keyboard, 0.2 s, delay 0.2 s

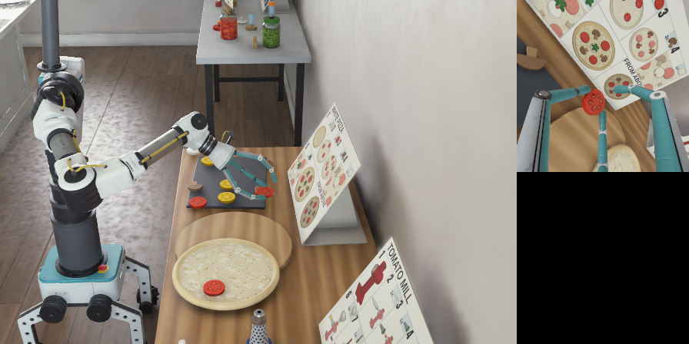R 28 954 1554, 79 60 -7, 22 -40 -89, 55, tips 0 -34 199, 28 16 199, -31 18 199. Base. Camera 1066, 0 50 86, 100 0 0

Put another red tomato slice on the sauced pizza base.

> a6 f1 s48 e3 x4
